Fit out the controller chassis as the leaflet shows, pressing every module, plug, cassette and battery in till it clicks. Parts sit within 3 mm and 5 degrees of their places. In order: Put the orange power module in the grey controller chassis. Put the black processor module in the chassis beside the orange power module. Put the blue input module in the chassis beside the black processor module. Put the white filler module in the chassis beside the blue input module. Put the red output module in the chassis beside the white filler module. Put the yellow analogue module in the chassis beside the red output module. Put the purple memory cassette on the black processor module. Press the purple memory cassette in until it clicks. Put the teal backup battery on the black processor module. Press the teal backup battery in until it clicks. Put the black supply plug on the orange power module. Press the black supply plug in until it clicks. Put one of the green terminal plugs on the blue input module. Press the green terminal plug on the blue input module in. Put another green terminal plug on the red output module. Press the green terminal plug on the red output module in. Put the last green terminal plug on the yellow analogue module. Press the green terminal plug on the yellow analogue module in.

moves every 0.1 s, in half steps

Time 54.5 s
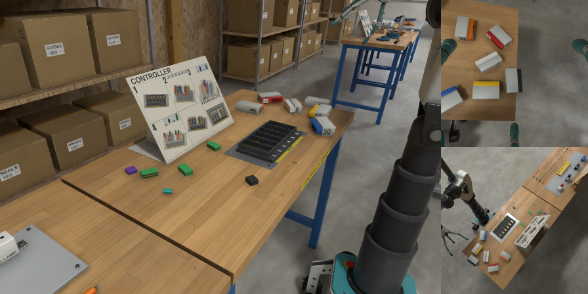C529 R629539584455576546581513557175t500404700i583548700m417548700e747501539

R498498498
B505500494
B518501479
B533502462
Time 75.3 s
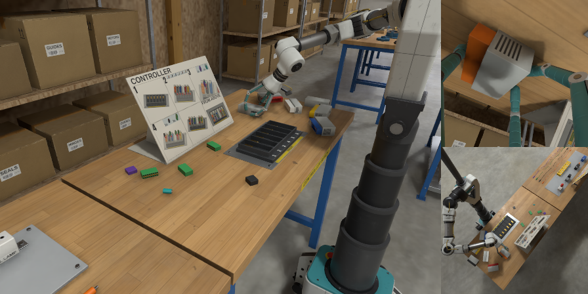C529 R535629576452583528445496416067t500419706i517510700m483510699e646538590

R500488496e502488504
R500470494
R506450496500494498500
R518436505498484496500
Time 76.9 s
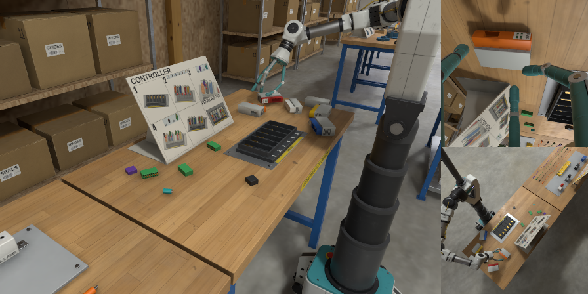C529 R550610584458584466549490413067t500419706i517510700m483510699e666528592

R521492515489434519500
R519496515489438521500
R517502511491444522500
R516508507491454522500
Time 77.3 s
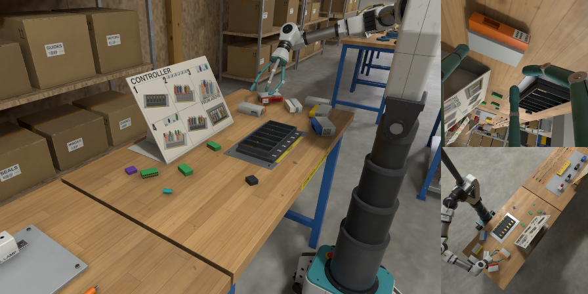C529 R553609586464576447577493437067t500419706i517510700m483510699e662533592

R512514501493466516500
R506522494
R502520492500492504500
hold
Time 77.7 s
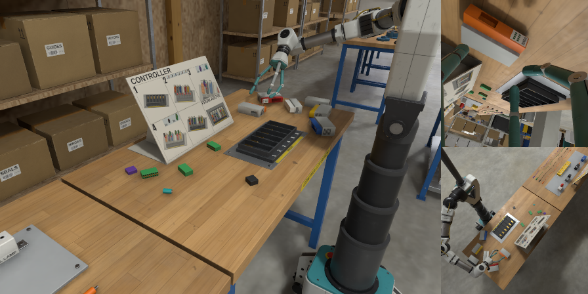C529 R555612585466573441584496447067t500419706i517510700m483510699e658537591

hold
R500498496
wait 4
R502496496
hold
hold
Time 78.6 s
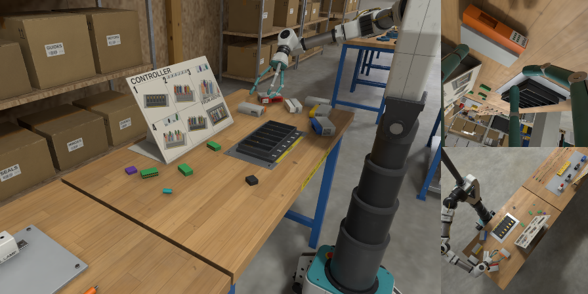C529 R555613585466573441584496447067t500419706i517510700m483510699e659537591

hold
R500498496t500479492i498499500m502499500
Rt500472490
Rt500473490
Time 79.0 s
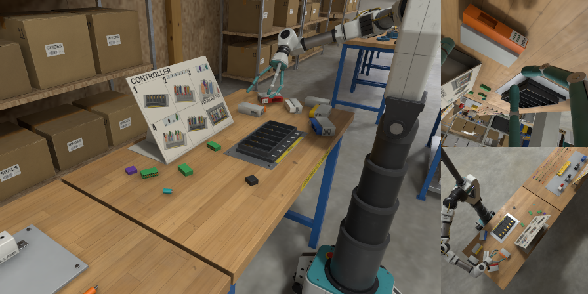C529 R555613585466573441584496446081t500396697i516509700m484509699e659537591

Rt500476488
Rt500483490
hold
hold
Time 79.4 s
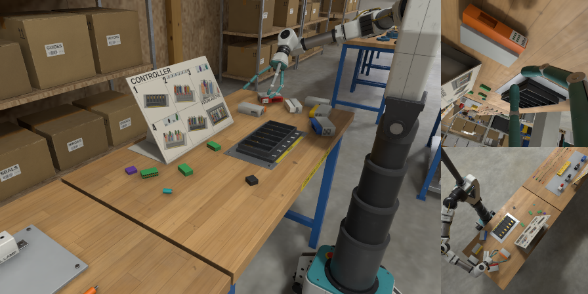C529 R555613585466573441584496447094t500376686i515509700m485509699e659537591

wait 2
R498510492
R495524486
R491540478
R489550473
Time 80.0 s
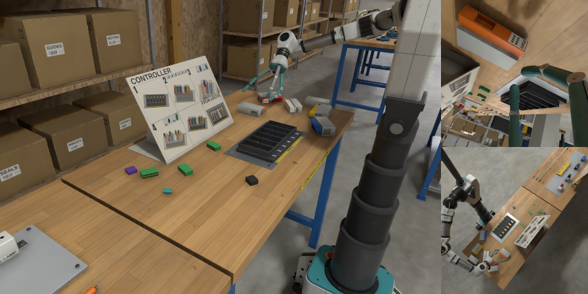C529 R554616583466573441584496447094t500376686i515509700m485509699e658538590

R489554473
R491554476
R491546482
R491536488
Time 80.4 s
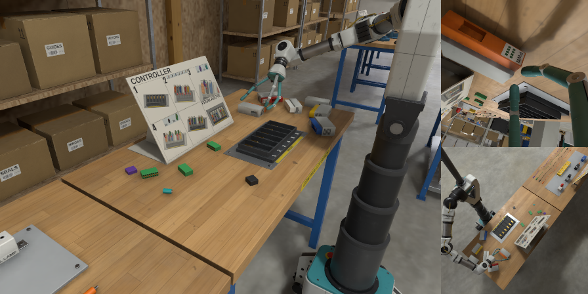C529 R552626580466573441585496447094t500376686i515509700m485509699e655543589

R492522494
R492512496
hold
R498500498
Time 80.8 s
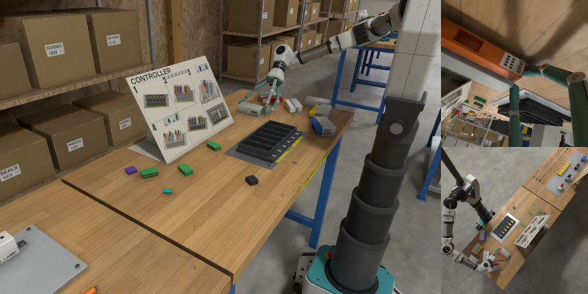C529 R551629579466573441584496447094t500376686i515509700m485509699e653545589

hold
hold
Rt500509505
Rt500526513
Rt500521510
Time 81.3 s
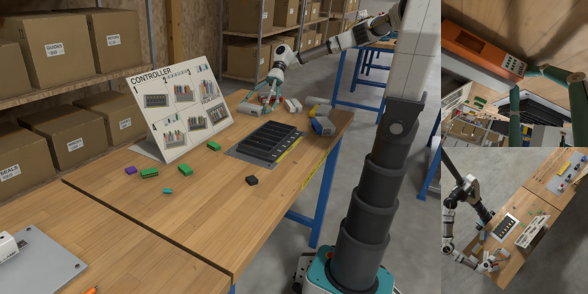C529 R550629579465573441584497446087t500388693i515511700m485511700e653545589

Rt500525510
Rt500527510i500495499m500495499
Rt500527510i500491498m501491499
Rt500528509i499485496m501485497
Rt500528509i498478495m501478496
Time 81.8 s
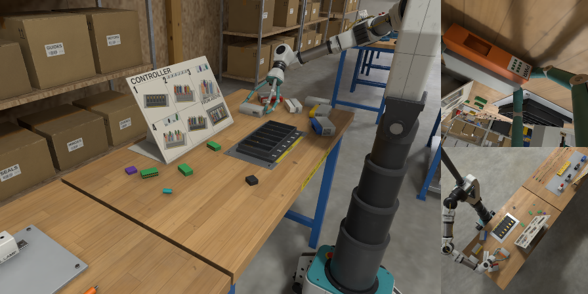C529 R550629579465573441584497446087t500395696i516515700m484515700e653545589

Ri495477494m504477495
Ri493475493m506476494
hold
hold
hold
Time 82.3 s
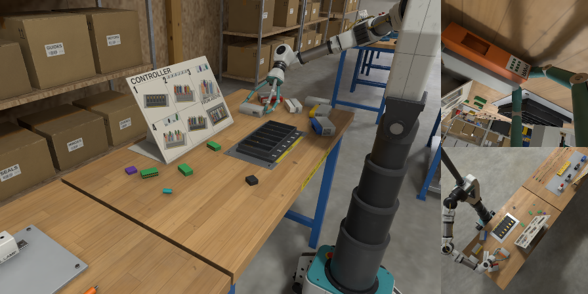C529 R551629579465573441584497447086t500393695i516513699m485513700e654545589

R498478494
R497456488
R491424474
R486404457498502498500
